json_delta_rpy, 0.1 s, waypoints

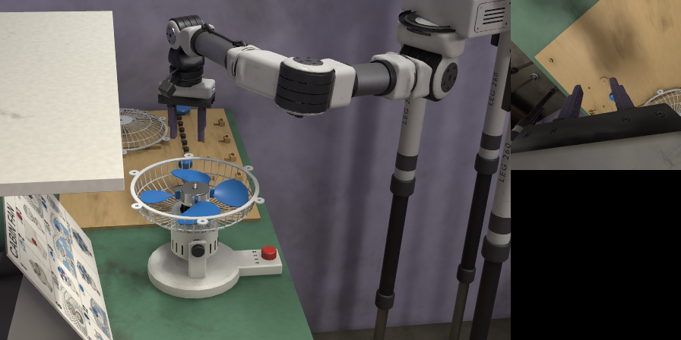R 635 -273 154, -1 1 -100, 76 -65 -2, 49. Base. Camera 1358 1205 930, -46 -76 -46, -86 50 4

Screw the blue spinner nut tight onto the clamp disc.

{"arm": {"position": {"x": -11.9, "y": -27.9, "z": -20.3}, "rotation": {"roll": -0.5, "pitch": 0.2, "yaw": -1.3}}, "base": {"forward": -0.2, "left": 0.3, "turn_left": 0.0}}
